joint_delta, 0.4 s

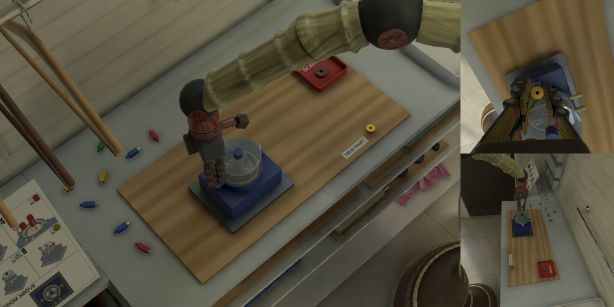R joints -36 48 24 59 0 49 -26, 629 432 155, -1 0 -100, 88 -48 0, 20. Torso joints 327. Camera -20 1000 1563, 39 -38 -84, -76 -64 -7

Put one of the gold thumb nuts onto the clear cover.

R499499504502499488502494
